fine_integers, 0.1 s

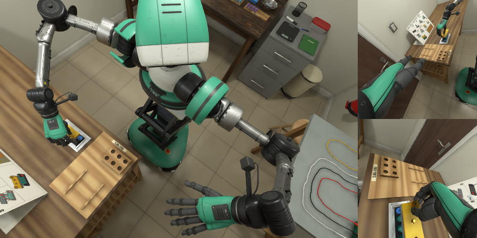R 479 -178 957, 0 2 -100, 54 84 1, 17, tips 15 31 125, 21 64 126, 4 62 125, -12 56 122, -27 59 109. L 342 387 1223, -17 -9 -98, -79 61 8, 49, tips 69 -87 87, 34 -146 93, 6 -157 98, -23 -147 95, -49 -123 82. Base. Camera 439 268 1798, -39 -15 -91, -62 77 14
47886,-17778,95653,-8904,-30042,-246,1675,1530,3115,12462,2095,6423,12566,406,6157,12525,-1229,5637,12165,-2713,5884,10939,34191,38705,122274,13114,-26405,38,4890,6897,-8747,8670,3385,-14590,9342,569,-15683,9766,-2301,-14675,9509,-4899,-12347,8190,0,0,0

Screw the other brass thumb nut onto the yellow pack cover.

47890,-17635,95621,-7981,-30294,-241,1866,1530,3015,12462,2095,6623,12566,406,6357,12525,-1229,5837,12165,-2713,6084,10939,34222,38747,122247,13113,-26406,44,4939,6876,-8817,8683,3388,-14588,9345,508,-15686,9761,-2275,-14787,9309,-4817,-12398,8272,4,6,4
